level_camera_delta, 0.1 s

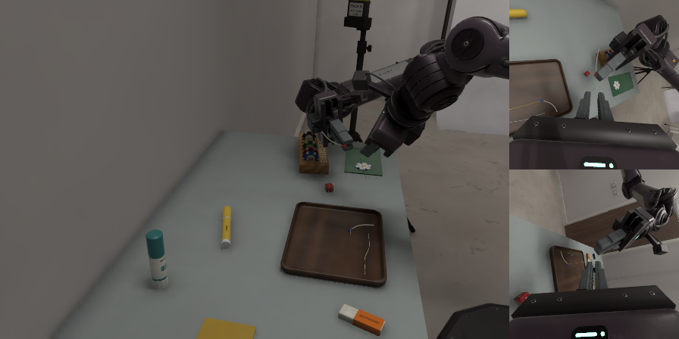R 185 328 786, 22 17 -96, -16 -97 -20, 4. L 218 314 734, -19 75 63, 51 -48 72, 13. Camera 462, 0 44 90, 100 0 0

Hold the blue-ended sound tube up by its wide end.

R500500500500500500501 L510505499503488525500
